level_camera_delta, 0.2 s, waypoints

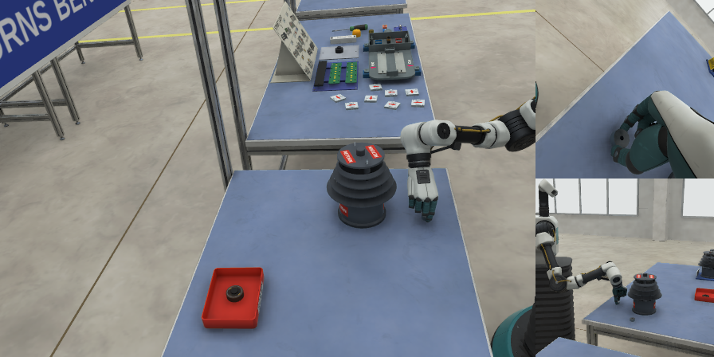R 344 905 1086, 0 100 0, -5 0 -100, 11, tips 15 28 124, 15 64 125, 6 44 69, -9 41 61, -20 40 55. Base. Camera 923, -7 56 83, 99 12 0

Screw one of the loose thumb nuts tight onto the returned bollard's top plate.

R498487498500500500489t501515496i502486496m500500497r499500496l500500498 B500500500
